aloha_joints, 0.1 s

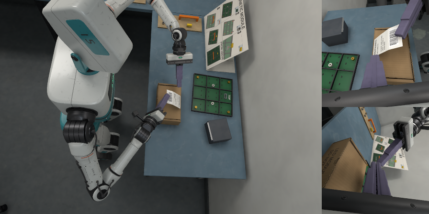R joints 11 42 -41 129 -126 28 -80, 406 19 162, 45 86 -23, 45 0 89, 0. L joints 95 57 -107 107 -59 40 -50, 473 97 156, 13 -70 -70, -99 -16 -3, 0. Torso joints 371. Base. Camera 256 -434 1259, 10 34 -94, 99 3 12
[1.657, 0.990, -1.867, 1.871, -1.023, 0.696, -0.868, 0.00, 0.199, 0.736, -0.715, 2.255, -2.198, 0.487, -1.396, 0.00, 0.371, 0.000, 0.000, 0.000]

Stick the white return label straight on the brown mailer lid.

[1.656, 0.989, -1.868, 1.871, -1.024, 0.694, -0.869, 0.00, 0.170, 0.716, -0.713, 2.259, -2.225, 0.492, -1.404, 0.00, 0.371, 0.000, 0.000, 0.000]
